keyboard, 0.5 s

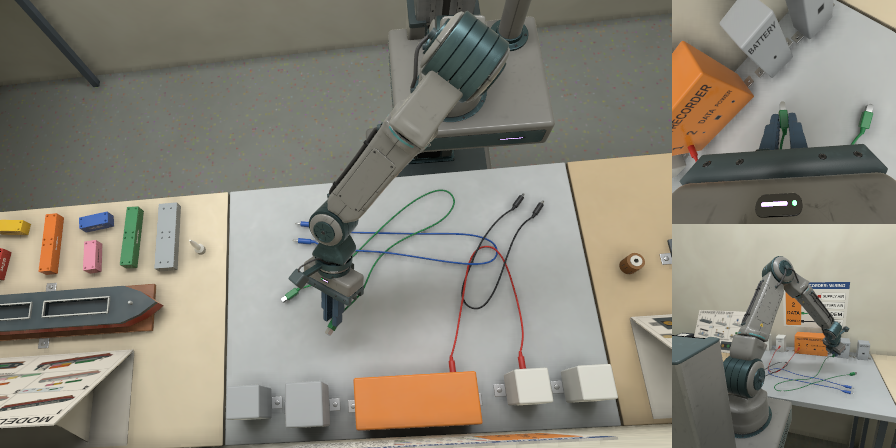R -119 1070 196, -10 79 -60, -81 29 51, 13. Base. Camera 1155, -10 94 34, 99 10 0

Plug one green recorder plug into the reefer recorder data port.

> d41 r1 s18 k7 q10 l16 x3
